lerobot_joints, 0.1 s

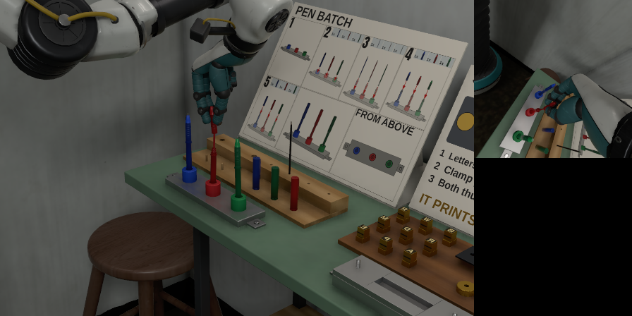R joints 30 36 69 67 -98 -80, 471 -412 156, -1 -2 -100, 28 96 -3, 0, tips 15 37 124, 24 53 126, 6 52 125, -10 42 59, -21 41 54. Torso joints 436. Base. Camera -444 -1088 579, 75 52 -40, 57 -82 0
{"j1.pos": 29.9, "j2.pos": 36.1, "j3.pos": 69.2, "j4.pos": 67.3, "j5.pos": -97.9, "j6.pos": -79.5, "grip.pos": 0, "thumb_x.pos": 15.0, "thumb_y.pos": 37.4, "thumb_z.pos": 124.2, "index_x.pos": 24.4, "index_y.pos": 52.9, "index_z.pos": 125.8, "middle_x.pos": 6.1, "middle_y.pos": 51.7, "middle_z.pos": 125.0, "ring_x.pos": -9.6, "ring_y.pos": 41.6, "ring_z.pos": 59.4, "little_x.pos": -21.4, "little_y.pos": 40.7, "little_z.pos": 53.7, "t1.pos": 436.1, "forward.pos": 0.0, "left.pos": 0.0, "turn_left.pos": 0.0}

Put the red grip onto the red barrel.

{"j1.pos": 29.6, "j2.pos": 31.9, "j3.pos": 74.3, "j4.pos": 54.4, "j5.pos": -100.8, "j6.pos": -76.2, "grip.pos": 0, "thumb_x.pos": 16.0, "thumb_y.pos": 43.0, "thumb_z.pos": 122.3, "index_x.pos": 23.5, "index_y.pos": 49.7, "index_z.pos": 124.7, "middle_x.pos": 6.0, "middle_y.pos": 49.0, "middle_z.pos": 123.9, "ring_x.pos": -9.7, "ring_y.pos": 41.1, "ring_z.pos": 60.0, "little_x.pos": -20.8, "little_y.pos": 39.9, "little_z.pos": 54.3, "t1.pos": 436.1, "forward.pos": 0.1, "left.pos": 0.0, "turn_left.pos": 0.0}
